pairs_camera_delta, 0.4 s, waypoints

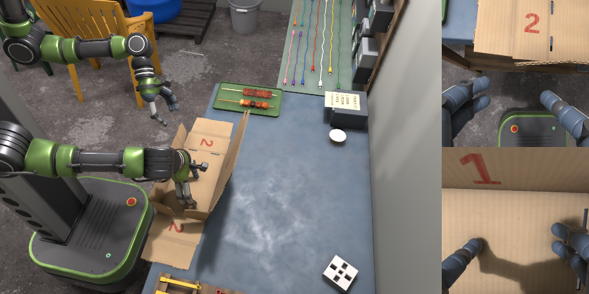R -85 126 1025, 26 63 73, -13 77 -62, 81, tips 0 -48 145, 12 50 147, -12 50 146. L -177 -111 1139, 43 68 60, -28 73 -63, 58, tips 0 38 146, 12 -37 147, -12 -37 147. Base. Camera 1684, -4 -61 -79

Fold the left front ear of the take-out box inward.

R: position x=-2 y=+13 z=+14 rotation rx=-2.3 ry=-0.1 rz=+0.5 grip=+11 thumb thumb_x=+0 thumb_y=-11 thumb_z=+1 index index_x=+0 index_y=+0 index_z=+0 middle middle_x=+0 middle_y=+0 middle_z=+0 | L: position x=+5 y=+1 z=+1 rotation rx=+0.0 ry=-0.2 rz=+0.1 grip=-1 thumb thumb_x=+0 thumb_y=+0 thumb_z=+0 index index_x=+0 index_y=+0 index_z=+0 middle middle_x=+0 middle_y=+0 middle_z=+1 | base forward=+1 left=+0 turn_left=+0.0
